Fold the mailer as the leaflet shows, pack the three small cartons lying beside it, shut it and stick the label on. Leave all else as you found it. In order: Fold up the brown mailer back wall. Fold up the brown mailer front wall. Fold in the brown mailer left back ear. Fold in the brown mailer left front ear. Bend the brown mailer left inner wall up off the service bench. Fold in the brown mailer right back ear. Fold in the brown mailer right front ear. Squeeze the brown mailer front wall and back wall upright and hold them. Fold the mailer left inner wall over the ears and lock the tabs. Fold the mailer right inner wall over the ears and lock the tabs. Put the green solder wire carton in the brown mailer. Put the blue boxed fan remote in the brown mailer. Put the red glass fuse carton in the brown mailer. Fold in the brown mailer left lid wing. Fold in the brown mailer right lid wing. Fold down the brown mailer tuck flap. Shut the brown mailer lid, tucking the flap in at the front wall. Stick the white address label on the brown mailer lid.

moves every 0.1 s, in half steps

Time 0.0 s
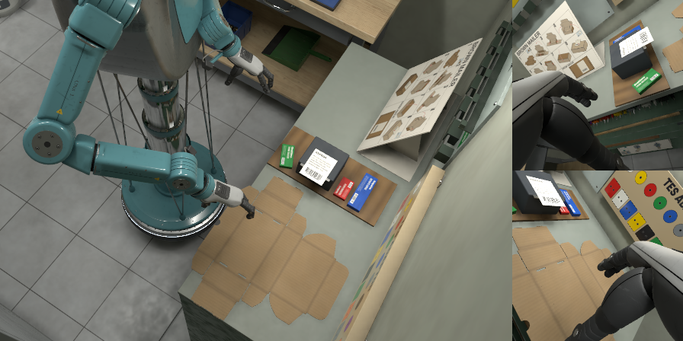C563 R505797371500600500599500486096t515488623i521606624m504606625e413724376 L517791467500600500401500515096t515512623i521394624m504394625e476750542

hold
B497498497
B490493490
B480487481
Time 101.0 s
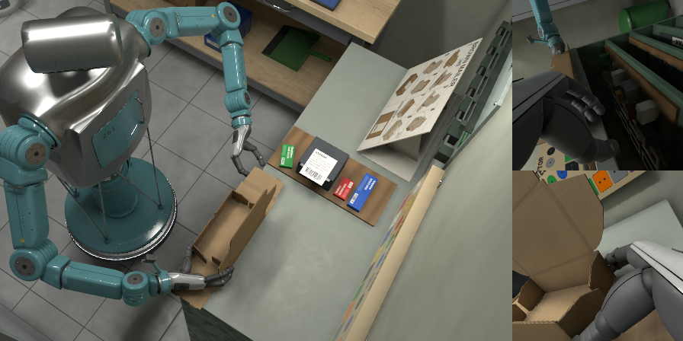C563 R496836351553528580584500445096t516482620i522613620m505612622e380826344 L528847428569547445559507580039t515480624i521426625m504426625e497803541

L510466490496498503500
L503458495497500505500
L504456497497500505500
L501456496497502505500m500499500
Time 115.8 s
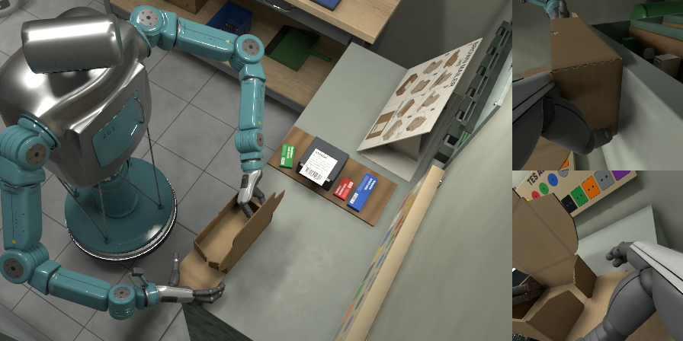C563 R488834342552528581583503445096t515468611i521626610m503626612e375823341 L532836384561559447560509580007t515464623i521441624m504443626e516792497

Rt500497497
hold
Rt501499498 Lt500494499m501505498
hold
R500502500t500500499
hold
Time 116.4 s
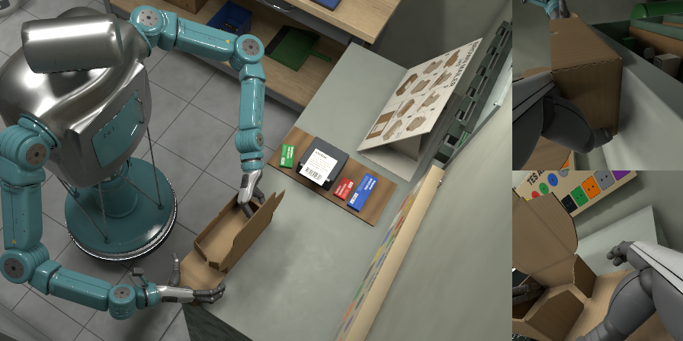C563 R489834342552528581584503445096t515467609i521627610m504627611e375823341 L532836384561559447560509580006t514464624i521441624m505443626e516792497

hold
Li500501500m500506498
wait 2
L500500500500500500500
hold
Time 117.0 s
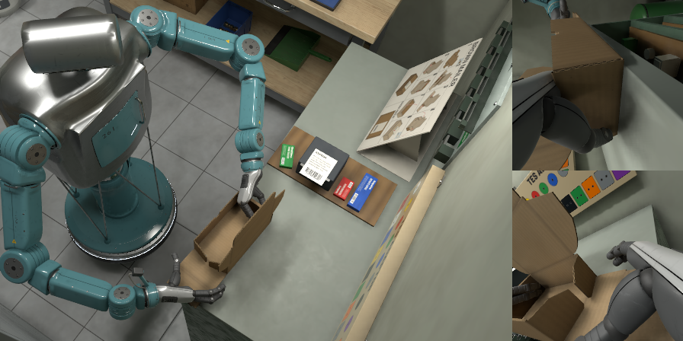C563 R489834342552528581583503445096t515467609i521627610m504627611e375823341 L532836384561560448560509580006t514464624i521442624m505443626e516792497

Lt500493498i500501500
hold
R497500494498500500500t500502503i500496503m500496503 Lt500495498m500504498
R483496477490498500500t500508507i500491508m500491508 Lt500499500i500500499m500501500
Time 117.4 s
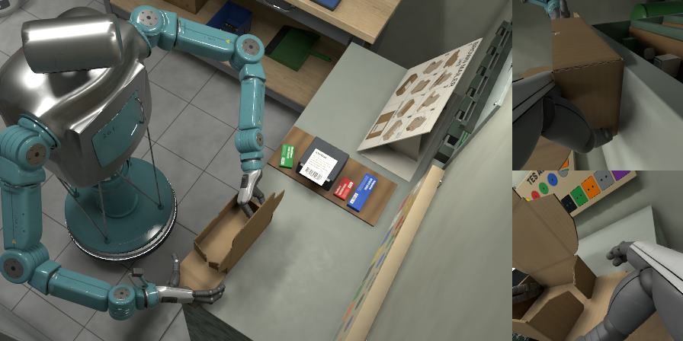C563 R488834341552529580584502445096t515468610i521625611m504626612e375823341 L532836384561559447560509580006t514464624i521443624m505443626e516792497

R473492464482496499500t500511508i500489509m500488509 Lt500501500i500499500m500499500
R478490471474496501500t500510507i500488509m500488509 Lt500502500i500498500m500498500
R489492484468494502500t500507504i500486508m500487507 L502498500t500502500i500497501m500498500
R495492493464494501500t500504502i500485507m500487505 L502488502498500498500t500502500i500496501m500497500
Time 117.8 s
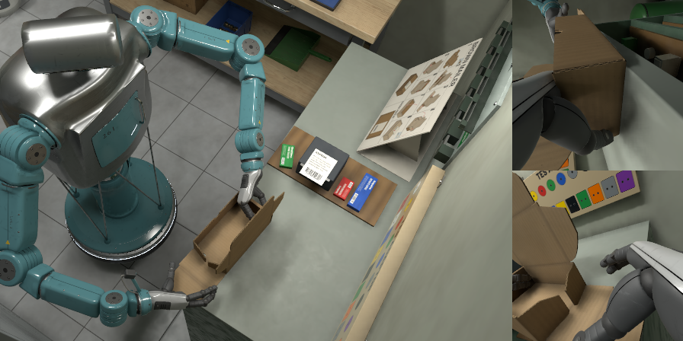C563 R484832335549545575586492449096t515479618i521610622m504611623e373819338 L532836384561559447560509580011t514467624i521440624m505441627e516792497

R495494495461494499500t500503502i500485505m500487503 L500474502t500507500i500492501m500491499
R497494496461494499500t500505502i500488502m500489501 L496452503500500498500t501511500i500486501m500486499
R497494496462494501500t500508504i500491500m500489500 L495436505t501510500m500489499
R497494496462494501500t500509504i500490500m500487500 L488436510t501507500i500494500
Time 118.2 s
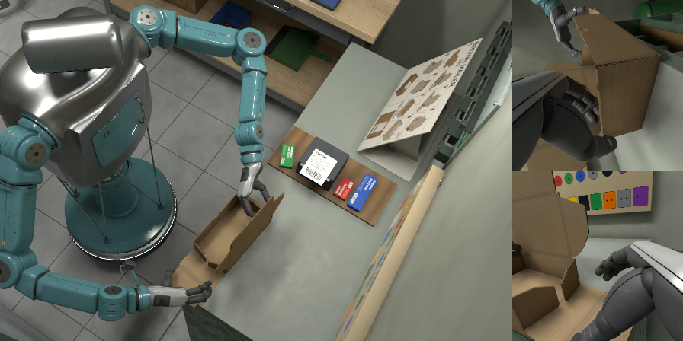C563 R483832334546564561587478457095t515485621i521595625m504596625e371815335 L531825384562558447560509580034t515476624i521427625m504428626e517787499

R497496496464494501500t500510504i500488500m500487501 L483448509503500504500
R497494496463494499500t500510502i500487500m500487500 L483470497511500514500i500501500
R497496494461494499500t500509501i500489500m500488500 L483488485520498523500
R495496495462494501500t500509500i500489500m500489500 L484496479525498526500
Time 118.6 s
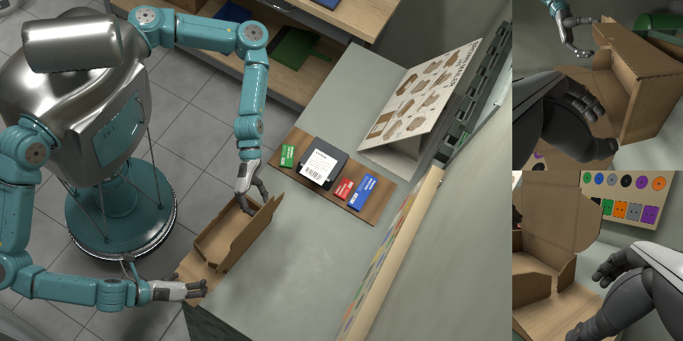C563 R483832332544578543589467468068t515497625i521580625m504580625e370812333 L527820384555570454558508581036t515478624i521428625m504428625e519778496

R495496497462494501500t500511500i500495500m500495500 L484498479526498528500
R496496499464494501500t500511500i500496500m500496500 L484498479524496528500
R496496499464492501500t500511500i500498500 L482498479524496528500
R495496497463492499500t500511500 L484498479526498528500
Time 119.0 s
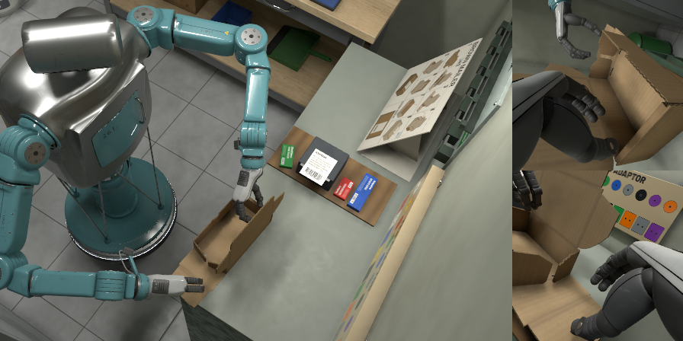C563 R481831331543588523590461483050t515510625i521575625m504575625e368809331 L524820380540586469555505583036t515478624i521428625m504428625e518770486

R493498497463490497500t500511500 L486500478526498528500
R489500498465486496500t500506499i500495499m500497499 L486504478524498528500
R488500500466484494500t499500500i501500500m499500500 L490508478524498528500
R486502499466484494500t500501500i500501500 L494512479523498526500
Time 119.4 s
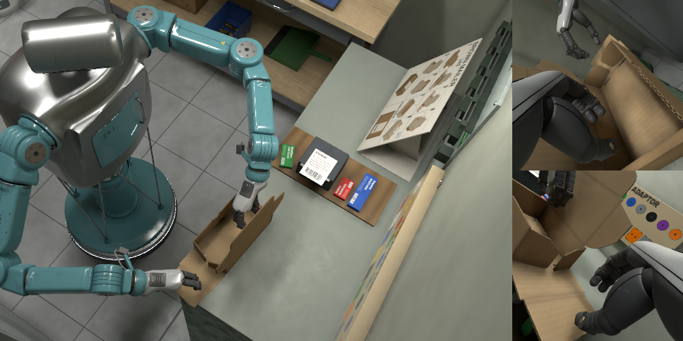C563 R479831330545589504589455502041t515516624i521572625m504574625e366807331 L521822376521597485554501584036t515478624i521428625m504428625e515771473

R484502499468482492500t500510499i500496499m500498500 L494522481523498526500
R484500499468482492500t500503500i500501500m500501500 L497544486520498523500
R484500499468482494500 L501566492515498517500e472530446
R484502499466482494500 L503570495510498510500
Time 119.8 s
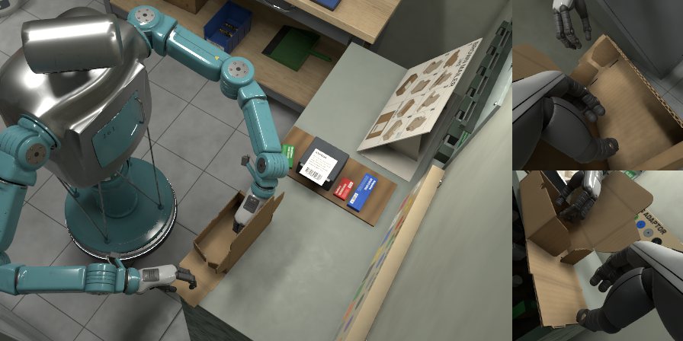C563 R476831329550586489585454525039t515520624i521573625m504575625e361803330 L519832374506600498553498585036t515478624i521428625m504428625e509776461

R483502497466482492500 L502560498507498505500
R484502499468482492500 L500546500
R484502499468482494500m500499500 L502530500
R480504502466482494500 L503522504i500499501
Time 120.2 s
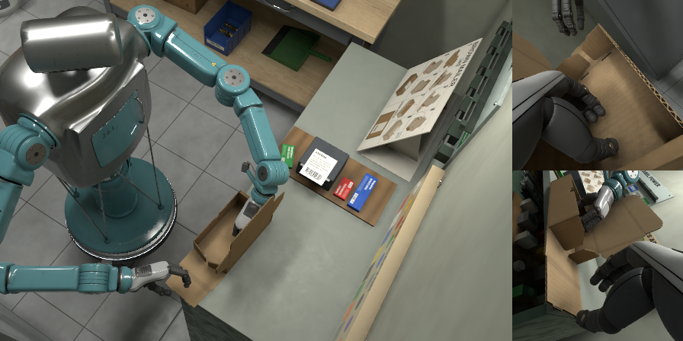C563 R473831328557579476578458546040t515519624i521574625m504575625e357798329 L519838373504600499553499585034t515478624i521430624m505429625e506780457

R477510506466480494500 Li500498501
R504502497500500500500 L502502498500500500500m499499500
R502502500 Li500497501m499499500
Li500496501
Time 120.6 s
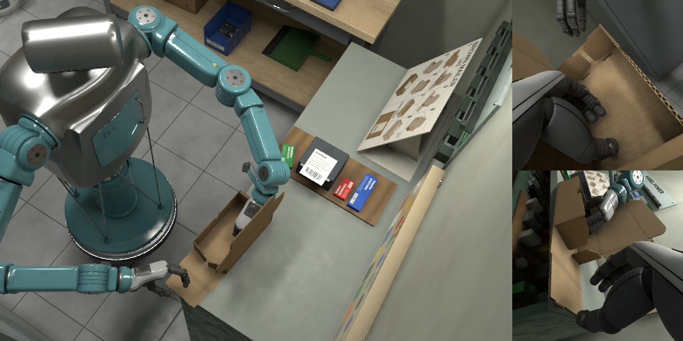C563 R473831328558578475577459548040t515519624i521574625m504574625e356797329 L519838373503600498553500585035t515478624i521430625m504428625e506781457

Li500496501
hold
Li500496501
R497500496 L497504496 B500501500
R493500493 L493504493i500495501m501500500 B501504500
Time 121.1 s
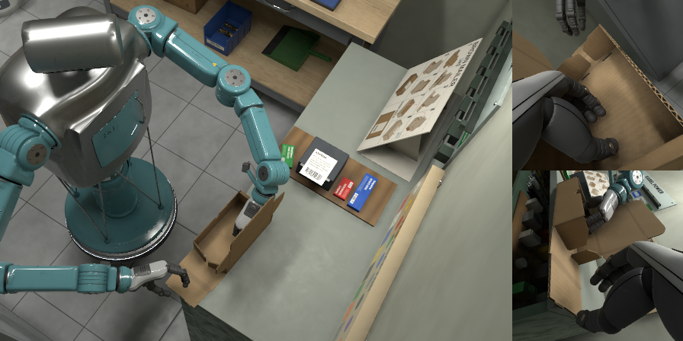C563 R472831328558578475577458548040t515519624i521574625m504574625e356796329 L519838373504600499553499585035t515478624i521430625m504427625e506781457

R488500490 L488504490i501494502 B503507500
R484502489 L483504487 B504510500
R481502485 L481504485 B504511500
R479500484 L479506484i500494501 B505512500
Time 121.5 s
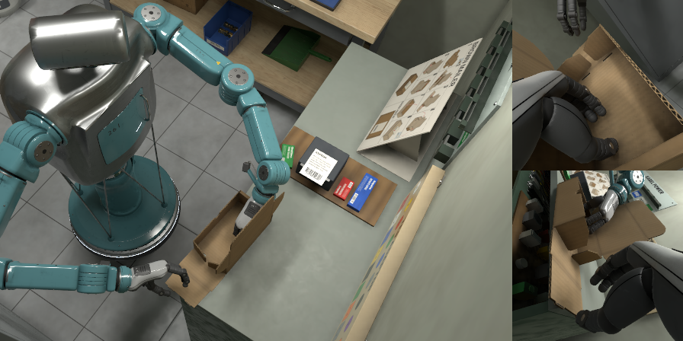C563 R472831329557578475577459548040t515519624i521574625m504574625e356792331 L519838373504600499553499585035t515478624i521428626m504427625e508781458

R481500483 L479506484 B505512500
R483502485 L481506485 B504510500
R485500486 L486506488i500494500 B503508500
R490500490 L490506492 B502505500
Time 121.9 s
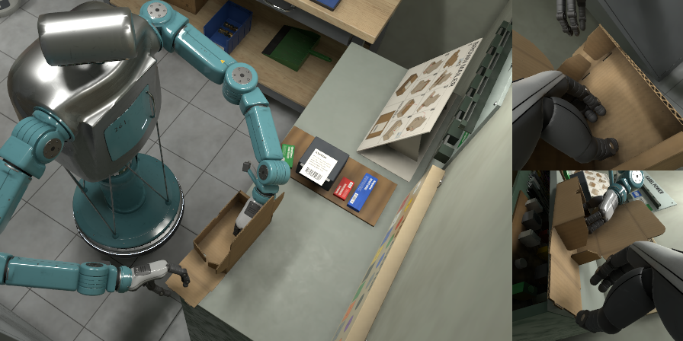C563 R472831328557578475577459548040t515519624i521574625m504574625e357789334 L519838373504600499553499585036t515478624i521428626m505427625e511781459

hold
R500500500 L498504500 B501500498
R501502504500498500500 L499504504502498498500 B502501496
R503502507 L500504510 B504502494
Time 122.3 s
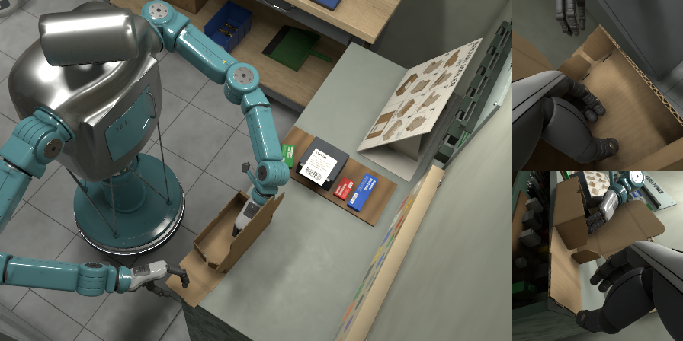C563 R472831328557578475577459548040t515519624i521574625m504574625e357789335 L519838373504600499553499585036t515478624i521427626m505427625e512781459

R506500509500496500500 L501504516500496500500i500496500 B506504491
R506500511500494500500 L497506519500494500500 B507504488
R506500513500494500500 L498504523500494500500i499497500 B508505486
R507500515500494500500 L497504527502494498500e523488534 B510506484
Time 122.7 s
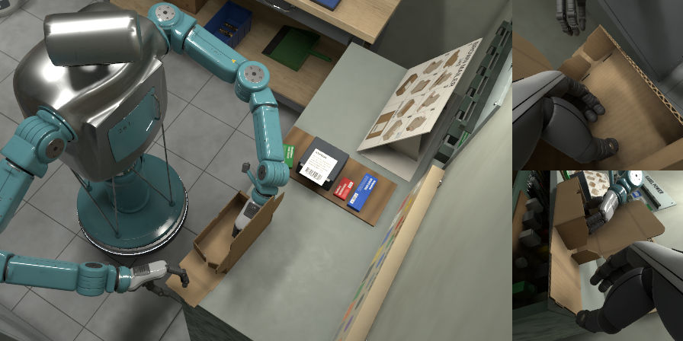C563 R472831328558578475577458548040t515519624i521574625m504574625e357790336 L519838372504600499553499585036t515478624i521427625m505427625e520780461

R507502517500494500500 L497504529502492498500i500497501e523484536 B511506483
R510502519500492500500 L498504531500492500500e524486540 B512506481
R508502519500492500500 L496504535500492500500i500498501 B513507480
R508500519500492500500 L495504538500490500500 B514508479
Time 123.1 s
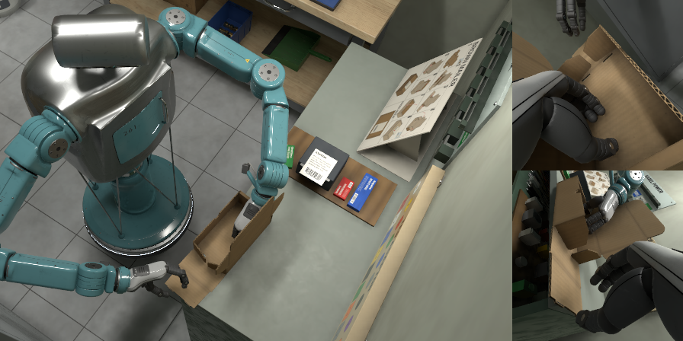C563 R472831328557578474577459548040t515519624i521574625m504574625e357793339 L519838372504600499553499585036t515479624i521427626m505427625e530777462

R510500521500490500500 L497504539500490500500 B514508478
R510500522502490500500 L497504539502490500500 B514507478
R508500521502490500500 L495504538502490500500i500499500 B514507478
R508500521500492500500 L495506538500490500500 B513508478
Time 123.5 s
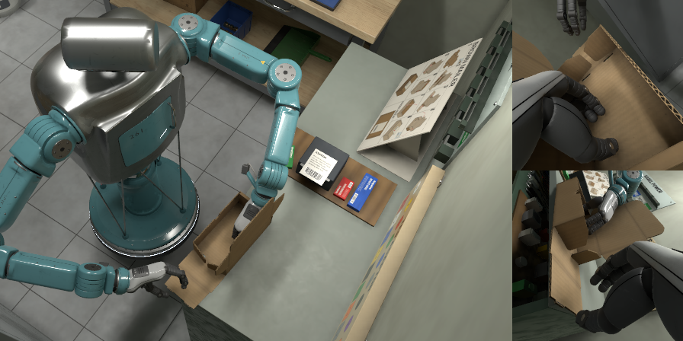C563 R471831327558578475577458548040t515519624i521574625m504574625e357796342 L519838371504600499553499585036t515479624i521427626m505427625e542775460

R510500521500492500500 L495504538500492500500i500499500 B513508479
R508500521500492500500 L495504538502492498500 B513507480
R508502519500492502500 L496504533502492500500 B512506481
R507502517500492500500 L496504531502492500500 B511506482
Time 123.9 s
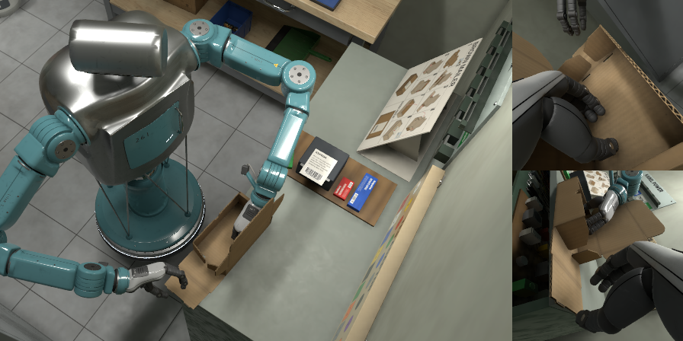C563 R471831327557578475578459548040t515519624i521574625m504574625e357797344 L518838371504600499553499585036t515479624i521428625m505427625e551772457

R507500515500494500500 L498504531500494500500i500499500 B510506484
R506502513500494500500 L497504527500494500500 B509505486
R504500511 L498504523e507486515 B507504488
R504500509500496500500 L497504517502496500500e504486509 B506503490
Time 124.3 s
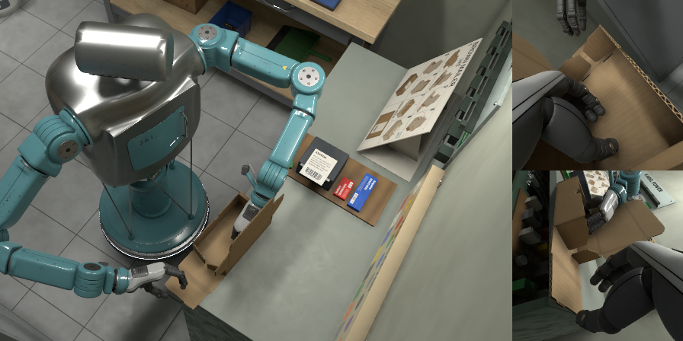C563 R471831327557578474578458547040t515519624i521574625m504574625e357799346 L518838371504600498554499584036t515479624i521428625m505427625e557770455

R503500507 L497504515 B504502493
Li501499501 B503501496
R500500502 L499504506
hold
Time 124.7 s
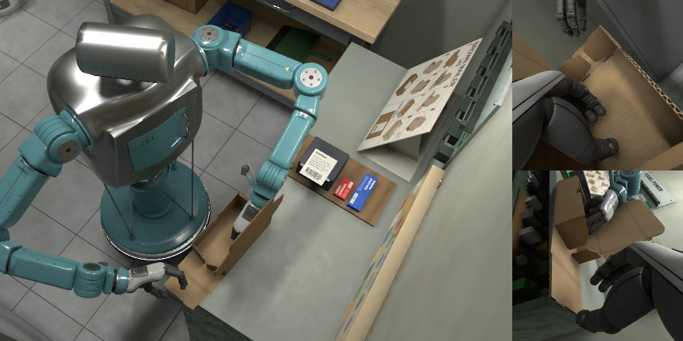C563 R471831327557578474578459547040t515519624i521574625m504574625e358799347 L518838371504600499554499584036t515479624i521428625m505427625e559769453

R500500500500498500500
hold
hold
R486506511487492498500 L502502500502500502500
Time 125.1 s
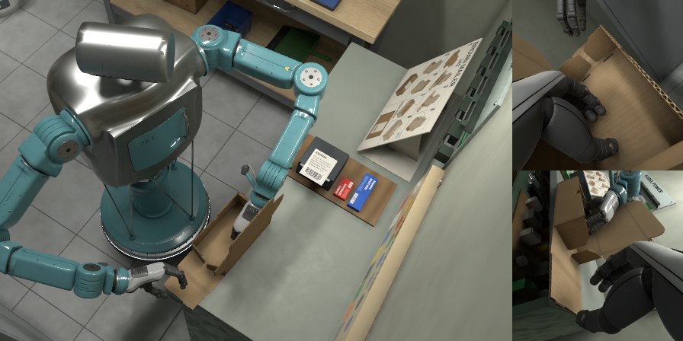C563 R471831327558578474577459549040t515519624i521574625m504574625e358799347 L518838371503600499554499584036t515479624i522428626m505427625e559769454

R470512522475486495500 L502506500503500506500i500499500
R460514528468482494500 L500508500505500505500
R462514525466482492500 L500510500505500505500
R462516525466482494500 L500512500505500505500
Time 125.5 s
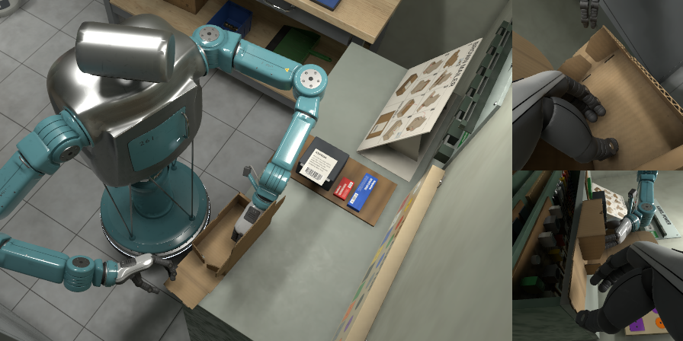C563 R463834332565567465568468566040t515519624i521574625m504574625e350797352 L518838370499600501554500584035t515479624i521429625m505428625e559771453

R464518525468482494500 L500512502505500505500
R469526520468482494500 Li500497501
R474536511468482494500e486540545 L501512504504500501500m499500501
R487550498468482494500e503550536
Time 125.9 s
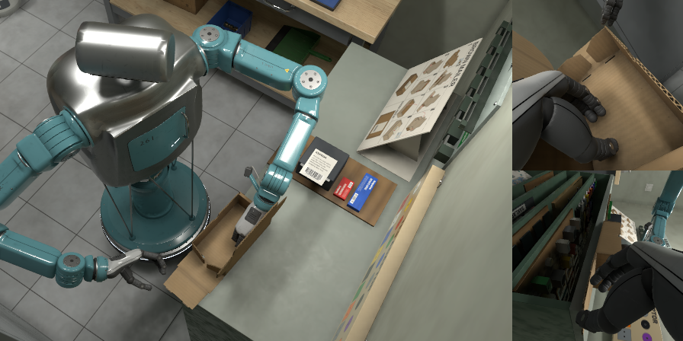C563 R457839336573555460557482580040t515519624i521574625m504574625e345802361 L518838370497600502554500584035t515479624i521429625m504428625e559771453

R504560487471484495500 Lt500500501i500496501
R520554478477488496500
R531536472485492497500
R539516466 Li500496500m500499501
